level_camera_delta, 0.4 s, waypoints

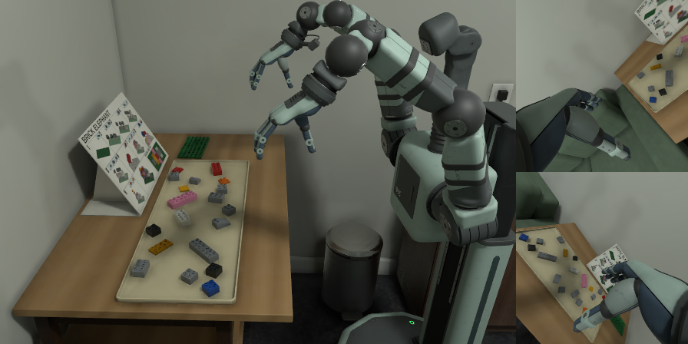R 38 382 1196, 0 100 0, -100 0 -8, 81, tips 13 -10 103, 18 89 104, 3 90 105, -11 90 102. L 52 371 776, 0 100 0, 100 0 8, 81, tips 13 10 103, 18 -89 104, 3 -89 105, -11 -90 102. Base. Camera 1586, 0 48 88, 100 0 0

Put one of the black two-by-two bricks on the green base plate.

R501499500500500500500 L501499500500500500500 B594449573
